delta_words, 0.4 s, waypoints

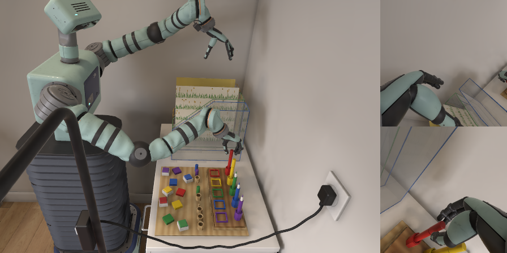R 204 651 832, 6 100 2, 100 -6 2, 22, tips 13 22 105, 20 57 106, 5 57 106. L 128 310 1006, 0 100 0, -100 0 -3, 81, tips 13 10 103, 18 -89 104, 3 -90 105. Camera 799, 3 54 84, 100 -5 0

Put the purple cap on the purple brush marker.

R left 34 up 31 near 1 open 3t500498500i500502500m500501500 L right 0
